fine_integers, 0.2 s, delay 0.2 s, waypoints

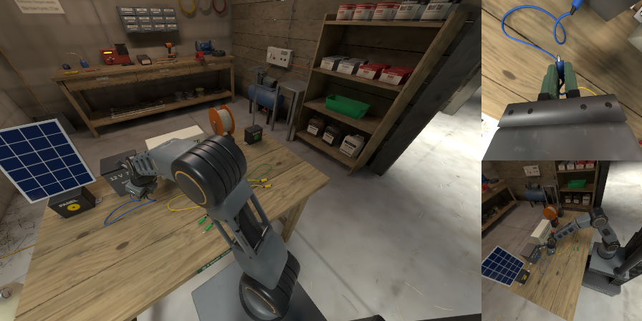R 540 232 92, 31 29 -90, 68 -73 0, 13. Base. Camera 10 121 601, 63 -41 -66, -55 -84 0
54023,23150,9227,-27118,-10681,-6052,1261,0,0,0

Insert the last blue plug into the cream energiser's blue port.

55847,21036,9995,-28876,-6922,-6397,12,22,0,-10
